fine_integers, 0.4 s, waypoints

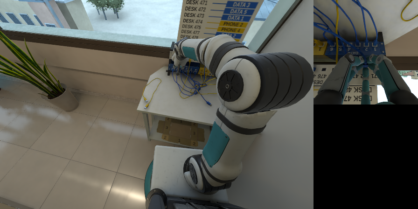R 717 95 172, 65 -7 -76, 68 51 53, 17, tips 0 -13 145, 12 -3 146, 7 10 146, -14 19 146, -12 -4 146. Base. Camera 15 194 616, 58 5 -81, 9 -100 0
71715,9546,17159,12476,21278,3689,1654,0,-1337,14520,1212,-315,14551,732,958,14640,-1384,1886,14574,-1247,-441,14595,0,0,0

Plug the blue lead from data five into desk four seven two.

72893,9119,17515,12291,20983,3807,208,0,24,13729,-868,275,13164,-662,-837,13137,-91,181,13375,825,247,13123,-3,-4,-1
